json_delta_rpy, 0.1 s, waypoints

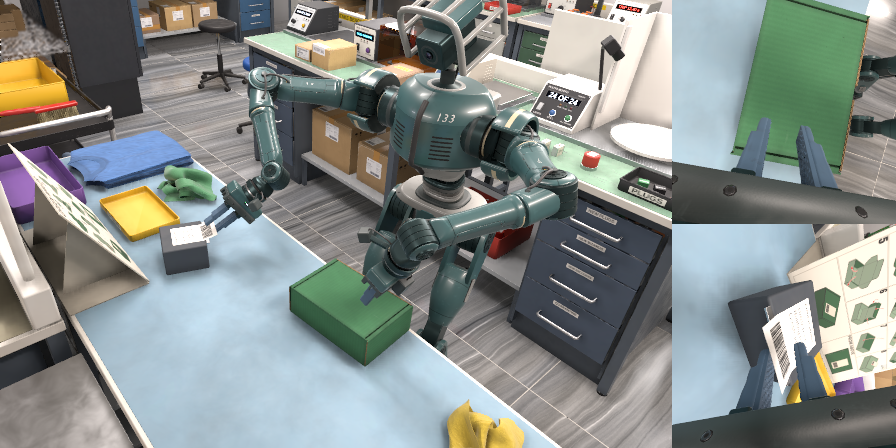R 579 -323 946, 71 -41 -57, 49 -28 82, 22. L 561 180 993, -3 -42 -91, -100 6 0, 28. Base. Camera 1260 632 1726, -65 -52 -56, -64 76 4

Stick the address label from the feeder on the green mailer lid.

{"right": {"position": {"x": -0.1, "y": 0.0, "z": -0.1}, "rotation": {"roll": 0.1, "pitch": -0.1, "yaw": 0.1}, "grip": 0.00}, "left": {"position": {"x": -0.1, "y": -0.4, "z": -0.1}, "rotation": {"roll": 0.1, "pitch": -0.1, "yaw": 0.0}}, "base": {"forward": -0.2, "left": 0.1, "turn_left": 0.0}}
